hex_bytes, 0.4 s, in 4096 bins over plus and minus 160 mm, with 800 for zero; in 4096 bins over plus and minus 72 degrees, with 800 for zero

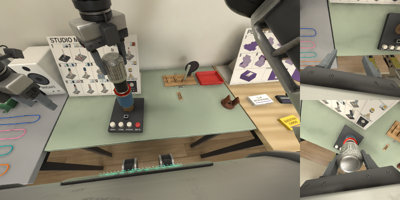R -113 194 270, -1 100 0, 71 0 71, 63. L -368 285 180, 0 100 0, 99 0 -16, 76. Base. Head -6 55. Camera 476, 0 82 57, 100 0 0

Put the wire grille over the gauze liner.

7FE80BA1F800800800853800800800800800800501800800800800800
